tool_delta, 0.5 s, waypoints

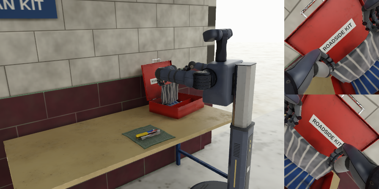R 311 452 2172, -23 96 15, -81 -27 53, 0, tips 17 44 122, 21 59 126, 5 56 125, -13 51 121, -28 53 109. L 167 451 2026, -15 96 22, 54 27 -79, 0, tips 16 -48 121, 21 -59 125, 4 -55 123, -13 -53 122, -28 -55 109. Base. Camera 697, -1 25 97, 100 4 0

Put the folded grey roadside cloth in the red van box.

R518398545509500500500t502523488i499482493m500493497r500500500 L517602545492500500501t502481489i499517493m500504498r500500500l500500500
